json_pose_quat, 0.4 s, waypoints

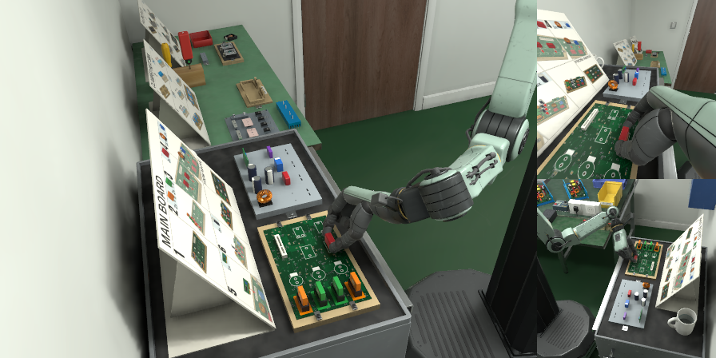R 542 262 24, 58 11 -81, 19 -98 1, 12, tips 20 35 148, 20 79 150, 9 53 76, -14 51 68. Camera 639 934 710, 2 -79 -61, -100 3 -8
{"arm": {"position": [0.542, 0.262, 0.024], "rotation": [0.026, -0.946, -0.094, -0.308], "gripper": 0.012, "thumb": [0.020, 0.035, 0.148], "index": [0.020, 0.079, 0.150], "middle": [0.009, 0.053, 0.076], "ring": [-0.014, 0.051, 0.068]}}

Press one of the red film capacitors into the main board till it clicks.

{"arm": {"position": [0.542, 0.262, 0.016], "rotation": [0.026, -0.947, -0.095, -0.305], "gripper": 0.000, "thumb": [0.021, 0.055, 0.142], "index": [0.023, 0.060, 0.144], "middle": [0.008, 0.053, 0.077]}}
